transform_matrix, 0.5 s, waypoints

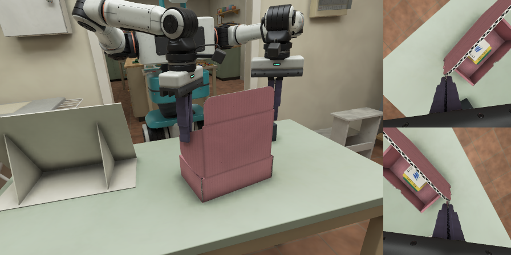R 572 -124 995, -2 -2 -100, 72 -70 0, 2. L 544 152 994, -2 1 -100, -56 -83 0, 2. Base. Camera 1078 -258 1230, -89 26 -38, 31 95 -7
right matrix: 0.696 0.718 -0.022 0.572 0.718 -0.696 -0.023 -0.124 -0.032 0.000 -0.999 0.995; gripper: 0.002
left matrix: 0.826 -0.563 -0.023 0.544 -0.563 -0.827 0.014 0.152 -0.027 0.001 -1.000 0.994; gripper: 0.002
base: 0.000 0.000 0.000

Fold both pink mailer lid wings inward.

right matrix: 0.998 -0.003 -0.066 0.554 -0.003 -1.000 0.003 -0.093 -0.066 -0.002 -0.998 0.992; gripper: 0.000
left matrix: 0.978 0.200 -0.062 0.533 0.199 -0.980 -0.012 0.117 -0.063 0.000 -0.998 0.992; gripper: 0.000
